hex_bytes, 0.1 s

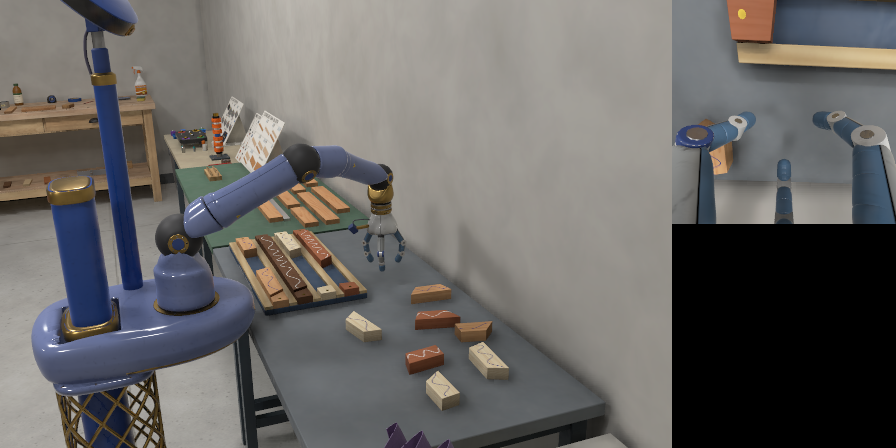R 114 725 1813, 3 100 1, 16 -1 99, 73, tips 0 -44 147, 39 22 147, -38 22 147. Base. Camera 807, -1 32 95, 100 3 0

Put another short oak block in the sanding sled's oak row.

6CF75681781B80270B7BD800800800800800800800800800800800800
